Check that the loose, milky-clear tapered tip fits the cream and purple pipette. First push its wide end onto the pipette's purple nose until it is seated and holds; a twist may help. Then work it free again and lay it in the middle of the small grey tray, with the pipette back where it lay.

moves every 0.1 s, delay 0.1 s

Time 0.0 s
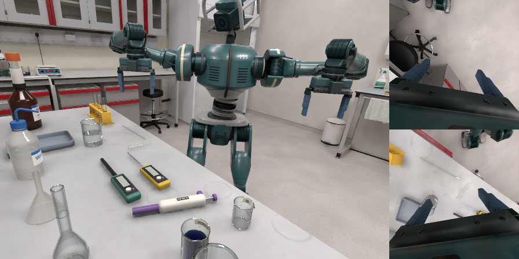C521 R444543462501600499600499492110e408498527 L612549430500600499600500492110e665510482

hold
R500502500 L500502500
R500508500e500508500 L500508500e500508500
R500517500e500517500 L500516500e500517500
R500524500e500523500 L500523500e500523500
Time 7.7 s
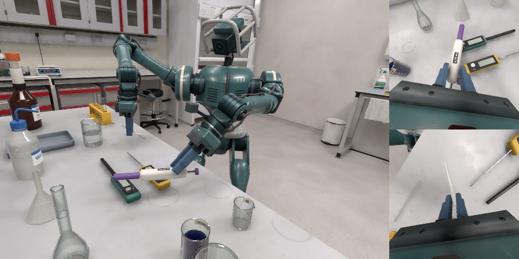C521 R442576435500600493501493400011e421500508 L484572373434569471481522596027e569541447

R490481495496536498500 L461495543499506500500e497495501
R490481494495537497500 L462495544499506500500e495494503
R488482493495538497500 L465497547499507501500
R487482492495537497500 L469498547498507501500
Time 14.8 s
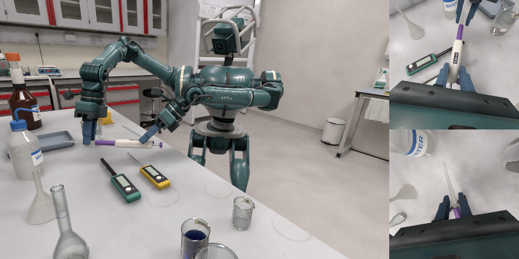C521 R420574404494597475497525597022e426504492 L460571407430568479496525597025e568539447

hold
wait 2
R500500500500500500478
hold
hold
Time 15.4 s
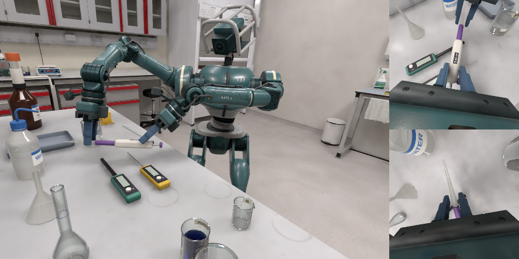C521 R420575404494597475497525597017e426504491 L460571407430568479496525597025e568539447

hold
hold
hold
R499500501
R496500501
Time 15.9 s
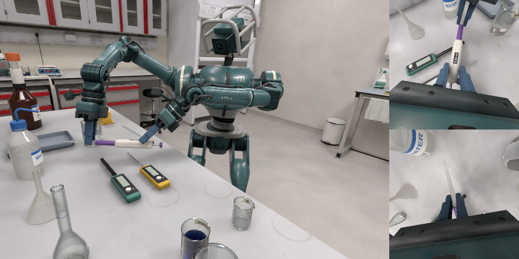C521 R420574404494596474497525597011e426504491 L460571407430568480496525597025e568539447

R494499501500500499500
R492499500
R491500500
R491500500500500502500
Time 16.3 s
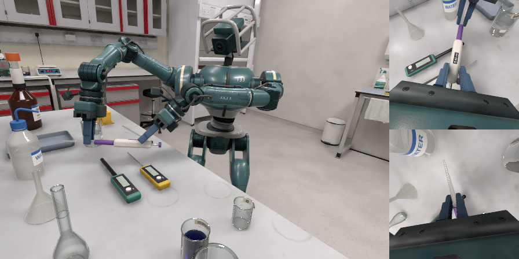C521 R419574404496597474496525597011e425505492 L459570408429568479496525597025e567539447

R491500500500501503500
R491500500500501504500
R491500500500502505500
R491500501500502505500
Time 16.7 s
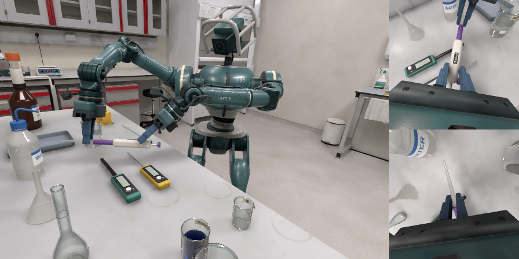C521 R419574404494597474496525597011e426504492 L458571408429567479495525597025e567539447

R491500501500502505500
R491500500
hold
hold
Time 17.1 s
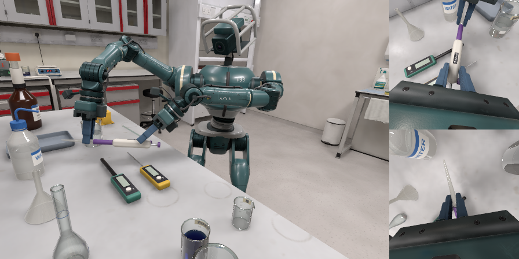C521 R418574405492596475496525597011e426504492 L458571408429567479496525597025e567539447

R492500500500501502500
R493500501500501501500
hold
R493500501500500500500
R493500500500500500500
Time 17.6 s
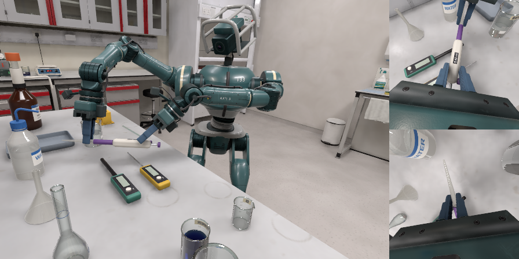C521 R419574405493597475496525597011e426504492 L458570408429567480496525597025e567539447

R493501500500500500500
R493501500500500500500
hold
hold
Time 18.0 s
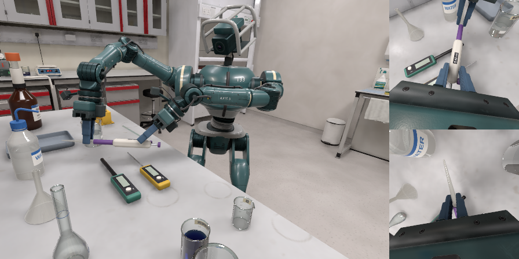C521 R419574405497597475496525597011e425505492 L458570408429567479496525597025e567539447

hold
R492500500500502503500
R492500500500502504500
hold
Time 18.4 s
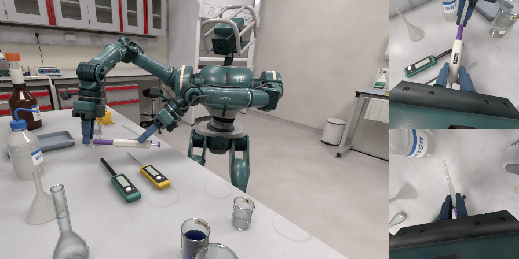C521 R419574405495597475496525597011e426505492 L458570408429567479496525597025e567539447

R492500501499501504500
R492500501499502505500
R495500500500502504500
hold
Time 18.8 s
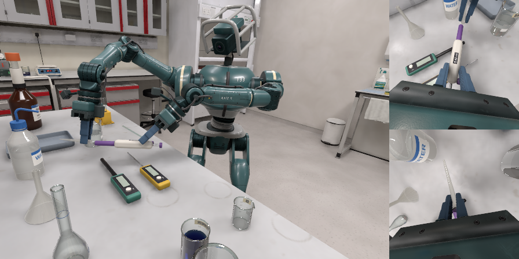C521 R417574405491596474497526597011e426504492 L460571407430568479496525597025e568539447

R500500500500500501500
hold
hold
R496498501501499500500 L504497495
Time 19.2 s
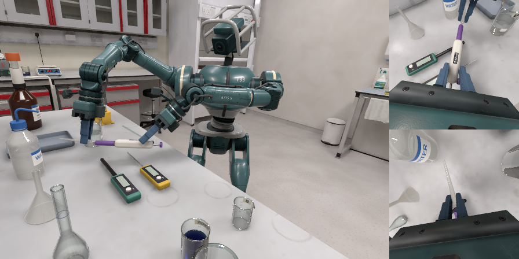C521 R417574405490596474496526597011e426503492 L460571407430568479496525597025e568539447

R490497502501498500500 L510495488501498500500
R480497507503495500500 L520493477501496500500
R471498513505492500500 L526492470501495500500
R462502521506488500500 L532496462502494500500
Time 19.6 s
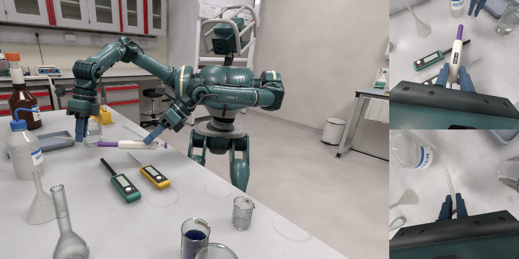C521 R409573407491597478489521597011e424506493 L467568399431569477492524597025e572538445

R457506528508484500500 L534502458502493500500e514500495
R455508533509482500500 L535510456501493500500
R454509534509482500500 L535515456501493500500
R454510535509482499500 L536516458502492501500
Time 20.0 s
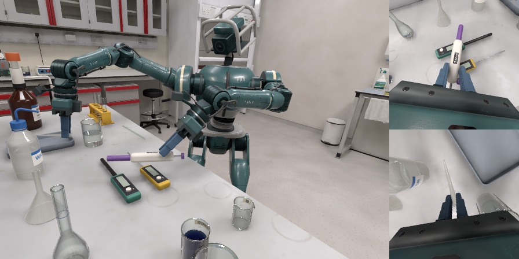C521 R390576419495599487466511593011e419512496 L482571382434569472482521596025e577540444

R454510535509482498500 L538514458501492501500
R458510532507483498500 L539511462501493501500
R464512527506485499500 L537510468501494501500
R474516520505489499500 L528512475501495500500
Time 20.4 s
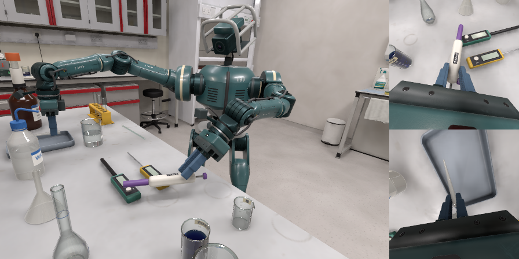C521 R372580432500600497445502583011e416520494 L499577366436569467472519594025e581544443

R484518512503493499500 L517515482500497500500
R493519504 L504516490500498500500
R497519502 L499518494
R500514500 L495514498
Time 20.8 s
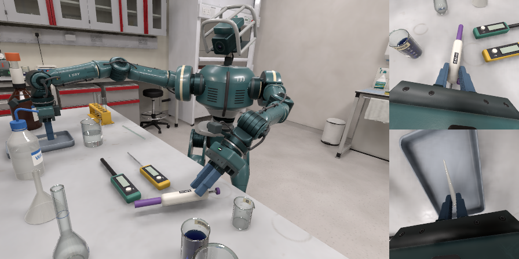C521 R367588435501600500440501580011e416526492 L503584361437570465469519593025e577547444

R500509500 L497510499
R500504500 L498505499
hold
hold
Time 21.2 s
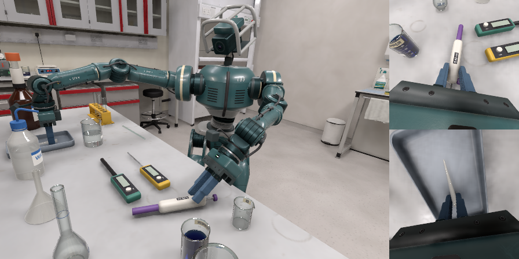C521 R367591435501600500440501580011e416526492 L502586360437569465469519593025e573547445

hold
R500500499500500500510 L501501500500500500519
hold
hold
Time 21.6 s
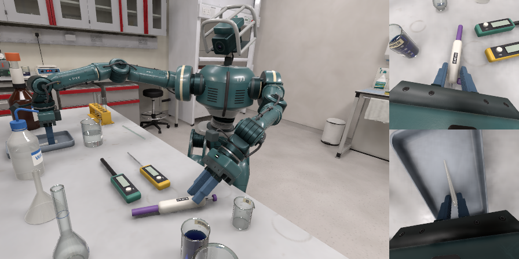C521 R367591435501600500440501580021e416527492 L502587360437569465469519593039e574548445

hold
R500499501 L500499500
R500496500 L501496501
R500490500 L502490502
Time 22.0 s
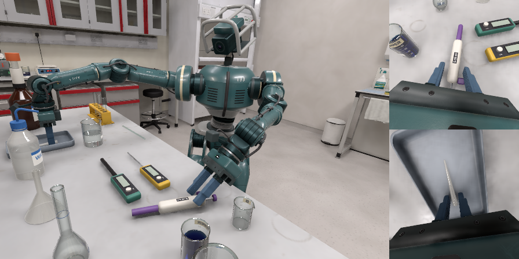C521 R367590435501600500440501580021e416526492 L502586361437569465469519593044e575548445

R502479501 L506480503
R503469502e500488507 L509470504
R506459504e500484510 L511460506e524479494
R507454506 L512455507
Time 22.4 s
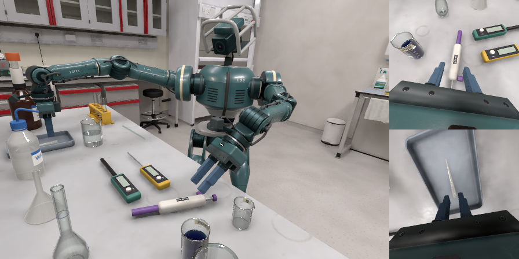C521 R368578436500600499440501580021e416521494 L505574362437569465469519593044e584543443

R507456506 L512458506
R506464505 L510466505
R504477503 L505479503
R502490502501500500500 L502490501
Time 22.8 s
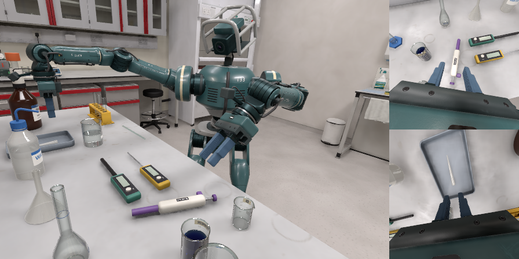C521 R371563438500600499440501580021e417515497 L509560365437569465469519593044e590536442

R501497501 L500496500
hold
R500500500 L500500500
hold
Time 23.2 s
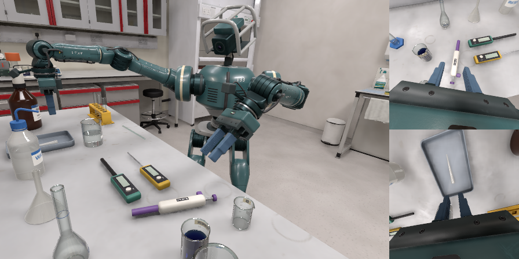C521 R371562439500600500440500580021e417514497 L509559365437569465469519593044e590535442

hold
hold
hold
hold
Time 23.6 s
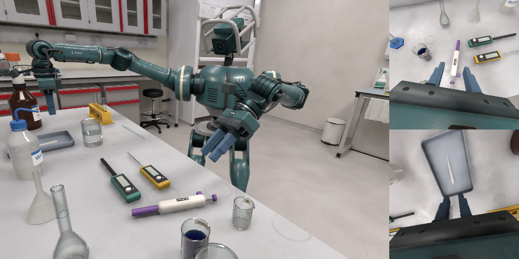C521 R371562439500600500440500580021e418514497 L509559365437569465469519593044e590535442

hold
hold
